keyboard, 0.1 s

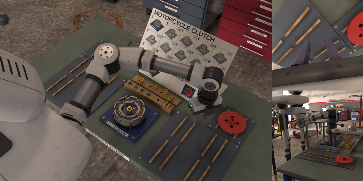R 251 939 667, -1 100 0, 93 1 36, 36. Base. Camera 1026, 0 76 65, 100 0 0

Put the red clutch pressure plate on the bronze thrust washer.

> d22 f2 w5 q1
